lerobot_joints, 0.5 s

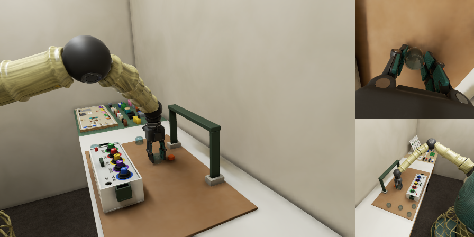R joints 109 26 48 89 -71 -59 -34, 819 -124 39, 1 -1 -100, 100 -7 1, 43. Torso joints 653. Base. Camera 435 -1068 538, 45 84 -30, 87 -48 -5
{"j1.pos": 108.6, "j2.pos": 26.0, "j3.pos": 48.3, "j4.pos": 89.5, "j5.pos": -70.9, "j6.pos": -58.9, "j7.pos": -34.0, "grip.pos": 38, "t1.pos": 653.1, "forward.pos": 0.0, "left.pos": 0.0, "turn_left.pos": 0.0}

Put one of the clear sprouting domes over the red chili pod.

{"j1.pos": 110.9, "j2.pos": 26.5, "j3.pos": 48.7, "j4.pos": 90.7, "j5.pos": -69.7, "j6.pos": -60.4, "j7.pos": -34.1, "grip.pos": 37, "t1.pos": 653.6, "forward.pos": 0.1, "left.pos": 0.0, "turn_left.pos": 0.0}
